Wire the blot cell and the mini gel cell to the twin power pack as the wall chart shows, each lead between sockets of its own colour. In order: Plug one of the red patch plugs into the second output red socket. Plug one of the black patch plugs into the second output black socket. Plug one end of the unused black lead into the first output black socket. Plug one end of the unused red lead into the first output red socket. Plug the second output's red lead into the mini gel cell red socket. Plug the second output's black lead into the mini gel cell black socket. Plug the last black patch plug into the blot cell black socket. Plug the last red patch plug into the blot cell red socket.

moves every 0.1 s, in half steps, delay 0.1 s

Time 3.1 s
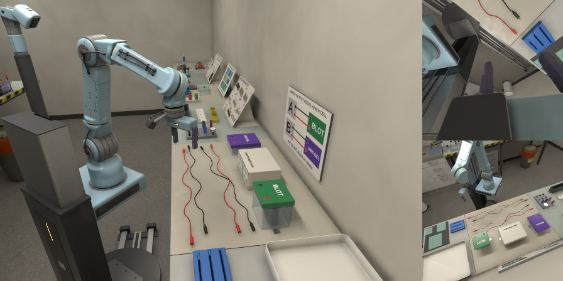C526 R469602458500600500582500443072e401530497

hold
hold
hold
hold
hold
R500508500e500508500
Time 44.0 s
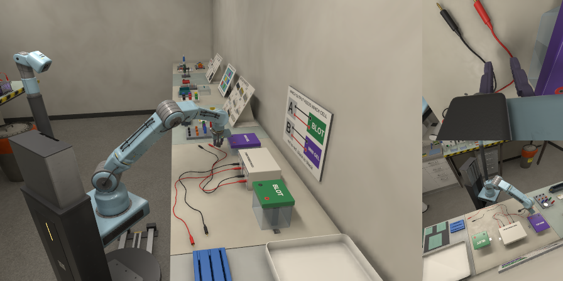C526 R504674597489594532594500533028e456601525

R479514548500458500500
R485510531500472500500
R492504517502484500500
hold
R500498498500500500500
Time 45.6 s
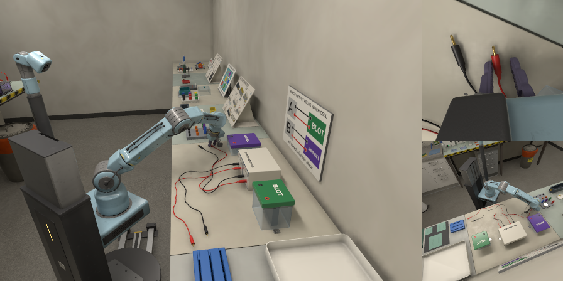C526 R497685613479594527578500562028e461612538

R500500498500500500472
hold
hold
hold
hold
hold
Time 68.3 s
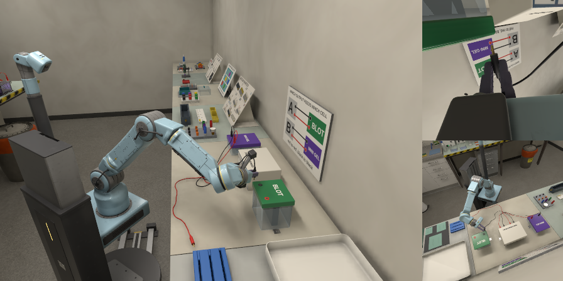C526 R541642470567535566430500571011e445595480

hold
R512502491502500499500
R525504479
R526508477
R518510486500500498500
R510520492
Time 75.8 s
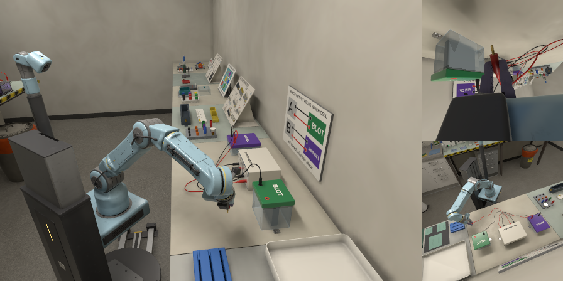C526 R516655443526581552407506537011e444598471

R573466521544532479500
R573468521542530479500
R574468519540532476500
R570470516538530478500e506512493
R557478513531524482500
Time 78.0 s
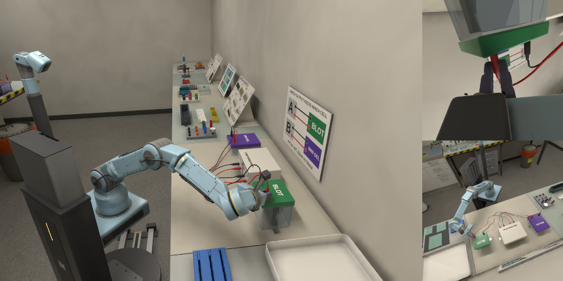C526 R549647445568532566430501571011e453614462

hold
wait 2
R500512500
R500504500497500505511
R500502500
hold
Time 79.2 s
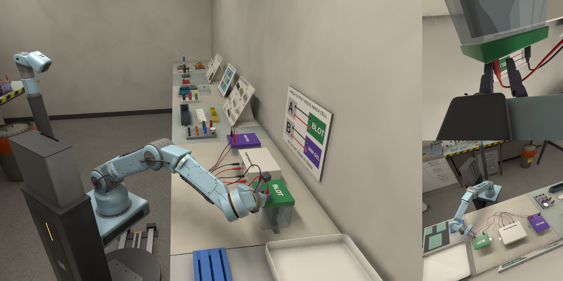C526 R549649445567534566430500571022e453615462

R457472465
R448464467
R441454472
R443456479500500500540
R456464488500500500540
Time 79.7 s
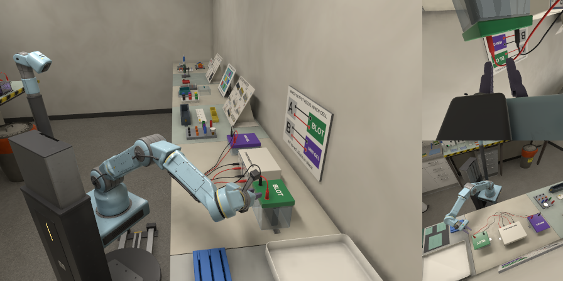C526 R537641437567534566430500571022e446608460

R471476491500500500540
R484488496500500500540
R494496499500500500529
hold
hold
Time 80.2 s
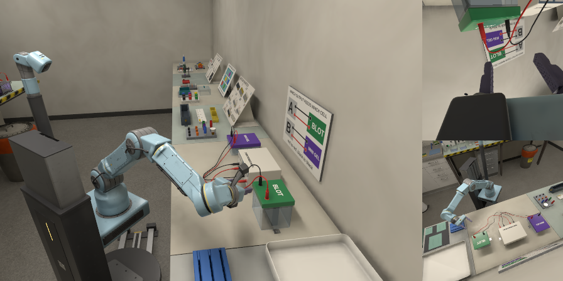C526 R530635435567534566430500572071e440602460

hold
hold
hold
hold
hold
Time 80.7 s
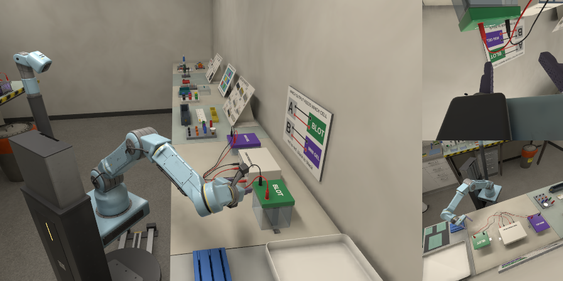C526 R530635435567534566430500572072e440602460

hold
hold
hold
hold
hold
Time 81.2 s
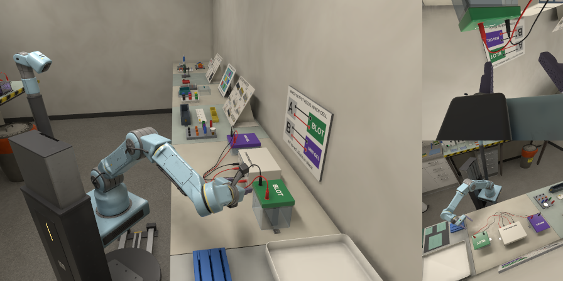C526 R530635435567534566430500572072e441602460

done
